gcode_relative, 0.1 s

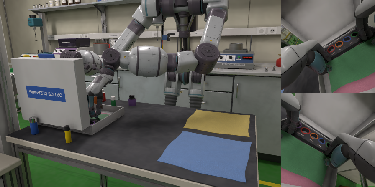R 732 -394 54, 0 0 -100, 100 -1 0, 18, tips 22 39 153, 30 77 155, 6 77 154. L 730 -200 54, 0 -1 -100, -100 1 0, 18, tips 21 -39 153, 30 -77 155, 6 -77 154. Base. Camera 1510 387 377, -88 -41 -25, -42 91 -3

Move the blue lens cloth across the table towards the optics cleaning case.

T1 G91 G1 X0.0 Y-0.1 Z1.0 A0.0 B0.0 C0.0 S24.2
T2 G91 G1 X0.0 Y0.0 Z0.0 A0.0 B0.0 C0.0 S23.3
T2 M100 (thumb) 0.0 1.0 0.0
T2 M100 (middle) 0.0 -1.0 0.0
